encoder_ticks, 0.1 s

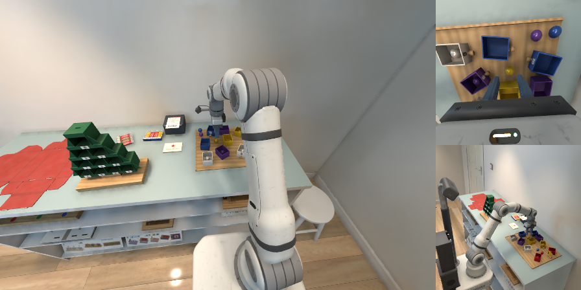R joints -9 29 90 0 62 -83, 623 92 79, -1 1 -100, 100 3 -1, 39. Torso joints 408. Base. Camera 7 142 584, 72 -7 -69, -9 -100 0
1944,2382,3067,2053,2748,1103,39,408,0,0,2048

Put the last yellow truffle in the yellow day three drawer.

1945,2390,3071,2051,2732,1103,39,408,0,0,2048
